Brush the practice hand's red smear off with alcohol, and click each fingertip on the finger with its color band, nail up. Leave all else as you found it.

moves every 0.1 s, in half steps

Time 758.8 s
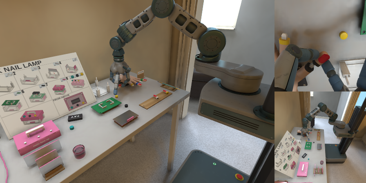C528 R470603472497600507401496513013t500484656i625500636m500516656r374500636e528497449

hold
R499500503501500497500
R499500503501502494500
R500500507501504494500
R501500509499504496500
R502500510
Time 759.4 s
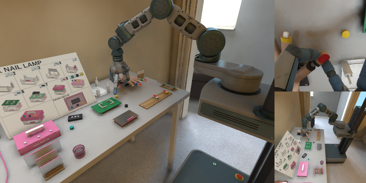C528 R470603473500600507401499515013t500484656i625500636m500516656r374500636e527499449

R502500510
R502500513
R503500515502500499500
hold
R504500512
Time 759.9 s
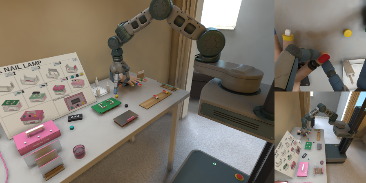C528 R470604474501600507401500514013t500484656i625500636m500516656r374500636e526499449

hold
R504500512
hold
R504502517
R505502521
R505502525
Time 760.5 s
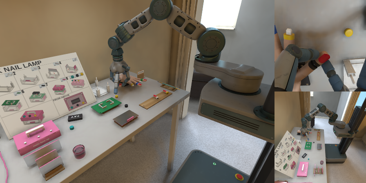C528 R471603475501600507401500514013t500484656i625500636m500516656r374500636e527499450

R505504528
R506504530
hold
R504502524
R504502517
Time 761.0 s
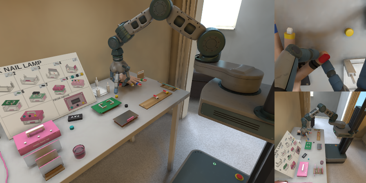C528 R471603475501600507401501513013t500484656i625500636m500516656r374500636e527500450

R502500510
R502500506
R501500504
R501500504
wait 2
R502500510
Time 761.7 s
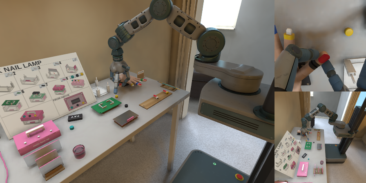C528 R471603475501600507401500515013t500484656i625500636m500516656r374500636e527499449

R503502515
R503504522
R505504528
R506504533
R505506535
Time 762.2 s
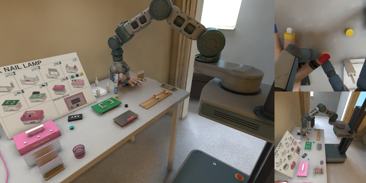C528 R471604475502600507401501513013t500484656i625500636m500516656r374500636e526500450

R506504533
R505504521
R503502515
R504502509
R503502508
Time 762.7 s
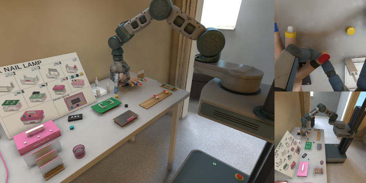C528 R471603476501600507401500514013t500484656i625500636m500516656r374500636e527500450

hold
R504502509
R503502508
hold
R502500503
R502500499
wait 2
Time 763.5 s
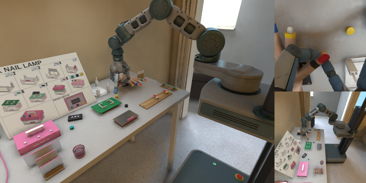C528 R471603476501600507401500515014t500484656i625500636m500517656r374500636e527499450

Rt500514493m500476485
Rt500499500m500499500
Rt500498500m500502500
Rt500497500m500503500
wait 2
Rt500499500m500500499
hold
R499498498
R500496500
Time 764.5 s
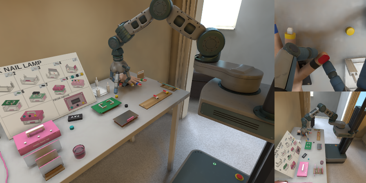C528 R471603475501600507401500515021t500480656i625500636m500520656r374500636e527499450

R500482500
R500464500t500498501i499500501m500501501r501500501
R500454500m500502501
R500456500e516486499
R500468500t500499501i499500501r501500501
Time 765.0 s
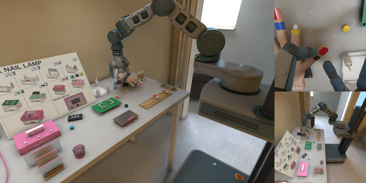C528 R471595475501600508401500515024t500478657i625500637m500522657r375500637e529495449

R501484502t500499500
Rt500499500m500501501
hold
hold
hold
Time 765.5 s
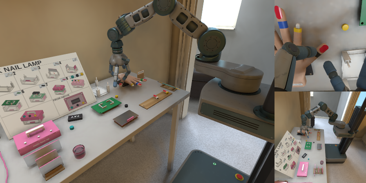C528 R471593475501600507401500515027t500477657i624500638m500523658r376500637e530495449

R512500492498518501500t500501500m500499500
R527502483497538502500t500507497i499500501m500488495r501500501
R548502474498562504500t500503500i500500501m500497500r500500501
R562500467498582504500t500508496i499500501m500486493r501500501
R574500459495598503500t500497501i501500500m500502501r499500500
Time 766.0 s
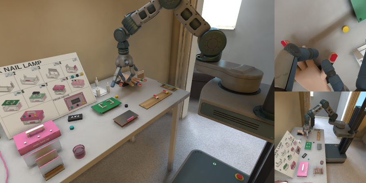C528 R482593469501600505421498562010t500484655i624500638m500513654r376500638e536489447

R580502457495606503500t500498502m500504502
R581502456496608501500
R581502456494608499500
R580502457494608499500
R580502457496608498500
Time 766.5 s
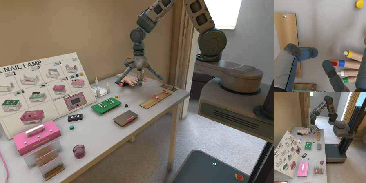C528 R503594458502600499509500600020t500480658i625500638m500519657r375500637e549478444

R580502454497608495500
R580504457497606495500e547478487
R570512464497596495500
R560520471497580495500
R540532477498556497500
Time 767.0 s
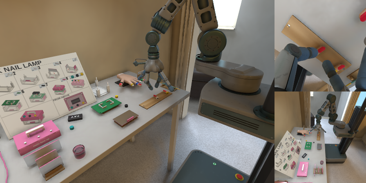C528 R521597448503600495580501560020t500480658i625500638m500519657r375500637e559473440

R524538486498534497500
R511536495499514498500e476516514
R503530498e480516514
R502516499500500500500e488510508
R500506500
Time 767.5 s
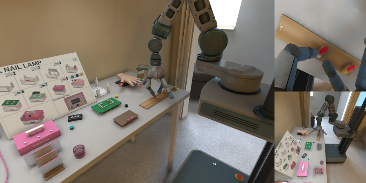C528 R523604446503600494586500551020t500480658i625500638m500519657r375500638e554476442

hold
hold
R500506500
R500512500
R498518501
R498522501
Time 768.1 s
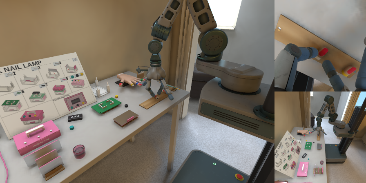C528 R523607447503600494586500551020t500480658i625500638m500519657r375500638e551477443

R500522500
R500518500
R500514500500502500500
R500512500
hold
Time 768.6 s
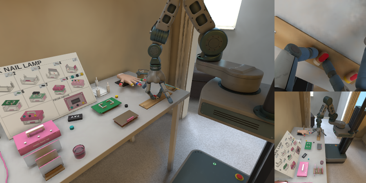C528 R523611446503600494586500550020t500481657i625500638m500519657r375500638e547479444

Rt500499500
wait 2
Rt500504500m500496500
hold
Rt500505500m500496500
Rm500498500
Rt500510495i498500502m500485492r502500502
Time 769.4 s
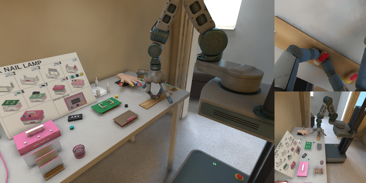C528 R523611446503600494586500550014t500484658i625500638m500517658r375500638e547479444

Rt500519488i495500505m500470480r505500505
Rt500526481i493500506m500460468r507500506
Rt500524483i493500506m500461470r507500506
Ri493500505r507500505
Ri493500505r507500505
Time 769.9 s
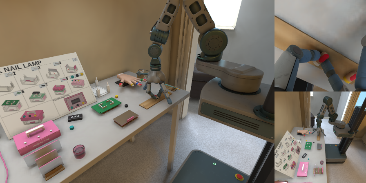C528 R523612447504600494587500550009t500487655i616500645m500515656r384500645e547480444

Ri493500505r507500505
Ri493500505r507500505
Ri493500505r507500505
Rt500522487i509500493r491500493
Ri509500493r490500493
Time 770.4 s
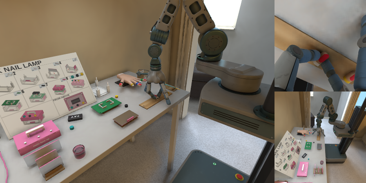C528 R523612447504600494587500550009t500487655i609500650m500515656r391500650e547480444

hold
Rt500523486i509500492r492500493
Ri510500491
Rr495500495
Rr495500495
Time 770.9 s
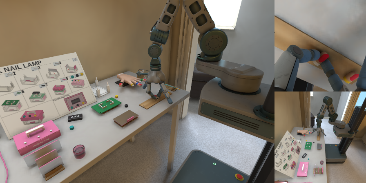C528 R523612447504600494587500550009t500487656i624500637m500515656r378500640e547480444

hold
hold
hold
R499490498
R499478498
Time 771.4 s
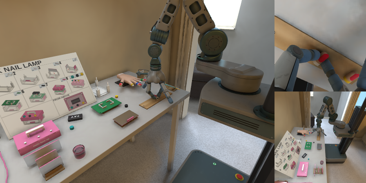C528 R523611447504600494586500550009t500486656i626500636m500515656r374500636e548479444

R500460500500498500500
R501450502500496500500
R496448505501484502500
R493454507499468503500
R486468512499444503500
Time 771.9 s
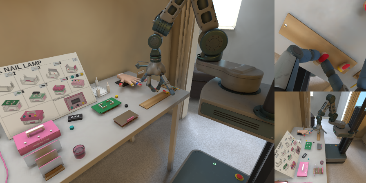C528 R523599447503600495580501560009t500486656i626500636m500515656r374500636e559473441

R483482517501422504500
R482492520500406507500
R484498519500398507500
R485500520502396506500
R485500520502394506500
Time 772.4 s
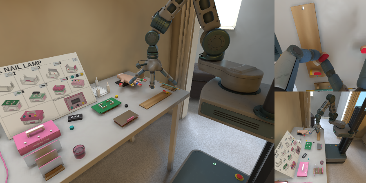C528 R518597452501600497508503600009t500486656i626500636m500515656r374500636e560474443

R489500520503394505500
R494500519503394505500
R495500521503394505500
R497500524505394504500
R498498526505394504500e514510513
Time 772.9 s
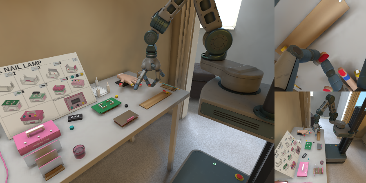C528 R516597458499600500422499563009t500486656i626500636m500515656r374500636e561475446

R499500527506394501500
R502500530506394501500
R500500532506394501500
R501502533507396500500
R499504537507400500500
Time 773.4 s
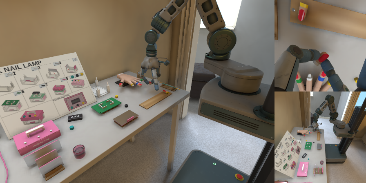C528 R516597466497600502404497471009t500486656i626500636m500515656r374500636e564477449

R493508536507414500500
R491514536507432500500
R484522530504456499500
R481526525502478499500
R478522520500492500500
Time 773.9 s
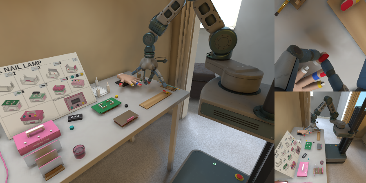C528 R513601475496600504433500426009t500486656i626500636m500515656r374500636e560482454

R480514516501498502500
R486506512
R490502507
R495500503
hold
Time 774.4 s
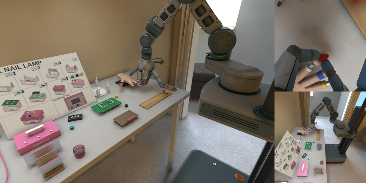C528 R509603477495600504434500425009t500486656i626500636m500515656r374500636e557484456

hold
R499498503500498500500
R496498505
R495500506
R495500506
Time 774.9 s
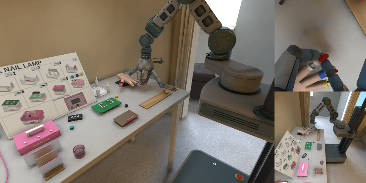C528 R509603478495600504434500425010t500486656i626500636m500515656r374500636e556484456

R493500507
R490500507
R490500507
R490500507
R493500507500500500500
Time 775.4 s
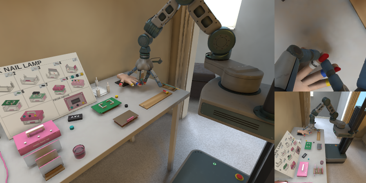C528 R507603480496600504434500425010t500486656i626500636m500515656r374500636e555485457

hold
hold
R491502508
R486502512
R483502514
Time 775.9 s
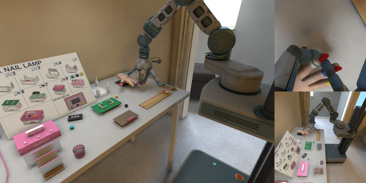C528 R506603480496600504434500425010t500486656i626500636m500515656r374500636e554486457

R483502514
R485502513
hold
R490502510
R495500506
